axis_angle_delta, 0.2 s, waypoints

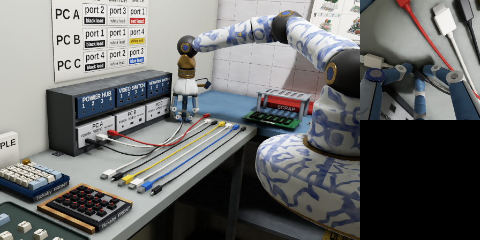R 596 -195 15, 1 -2 -100, -51 86 -2, 18, tips 0 -23 146, 13 7 147, -12 7 147. Base. Camera -35 862 383, 50 -82 -29, -84 -54 6

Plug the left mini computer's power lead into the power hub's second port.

position: 0.0 0.0 -0.4; rotation: 0.65 0.71 -0.27 0.4; gripper: 0.2; thumb: 0.0 0.3 0.0; index: -0.4 -0.2 -0.2; middle: 0.3 -0.2 -0.2
base: 0.0 0.0 0.0
